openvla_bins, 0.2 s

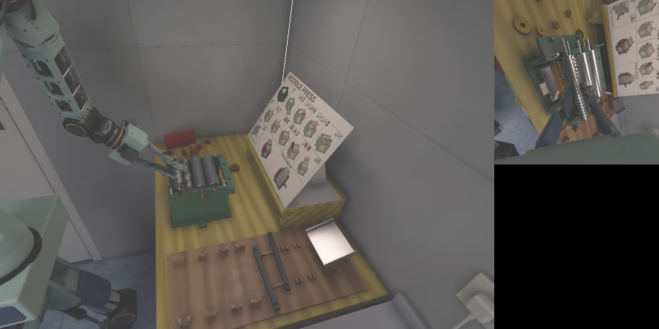R -234 15 834, 65 46 61, 71 -65 -27, 24. Base. Camera 700, 4 -79 -62

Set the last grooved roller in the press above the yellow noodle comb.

128 131 130 129 130 128 22 128 128 128
